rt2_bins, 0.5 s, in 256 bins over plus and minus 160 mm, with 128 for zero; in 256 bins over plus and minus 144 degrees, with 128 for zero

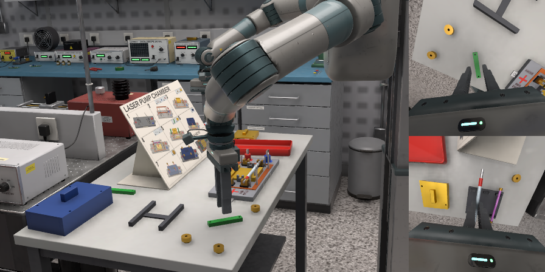R 566 -480 75, 0 0 -100, 98 -18 0, 8. L 405 298 52, 0 0 -100, 41 -91 0, 34. Base. Camera 223 1533 633, 17 -94 -29, -99 -16 -5

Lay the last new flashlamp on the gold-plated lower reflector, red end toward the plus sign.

0 59 186 144 128 128 131 244 128 128 128 128 128 128 187 128 128 128
